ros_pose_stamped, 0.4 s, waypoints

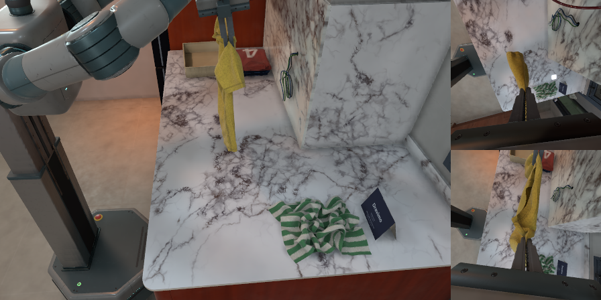R 655 -116 553, 13 31 -94, 99 1 14, 4. L 652 135 553, 14 -31 -94, 99 2 14, 4. Base. Camera 603 -1032 959, 3 75 -66, 100 -5 -1
right_pose: {position: {x: 0.6549, y: -0.1157, z: 0.5532}, orientation: {x: -0.685, y: -0.708, z: -0.158, w: 0.062}}
right_gripper: {position: 0.0036}
left_pose: {position: {x: 0.6516, y: 0.1354, z: 0.5526}, orientation: {x: 0.699, y: 0.694, z: -0.060, w: 0.161}}
left_gripper: {position: 0.0038}
base: {forward: 0.0000, left: 0.0000, turn_left: 0.000}

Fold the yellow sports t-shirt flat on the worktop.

right_pose: {position: {x: 0.6552, y: -0.1144, z: 0.5531}, orientation: {x: -0.685, y: -0.709, z: -0.158, w: 0.062}}
right_gripper: {position: 0.0000}
left_pose: {position: {x: 0.6519, y: 0.1366, z: 0.5523}, orientation: {x: 0.699, y: 0.694, z: -0.060, w: 0.161}}
left_gripper: {position: 0.0000}
base: {forward: 0.0006, left: 0.0077, turn_left: 0.000}
